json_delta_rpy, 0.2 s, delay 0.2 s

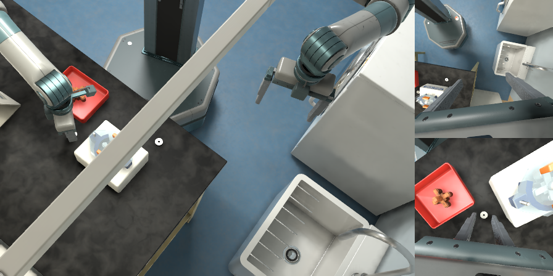R 655 -71 50, 0 0 -100, 83 55 0, 46. L 503 489 335, 1 0 -100, 0 100 0, 128. Camera 1070 331 1282, -40 0 -92, -30 94 13

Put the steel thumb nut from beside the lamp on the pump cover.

{"right": {"position": {"x": -0.3, "y": -0.2, "z": -13.6}, "grip": 0.30}}
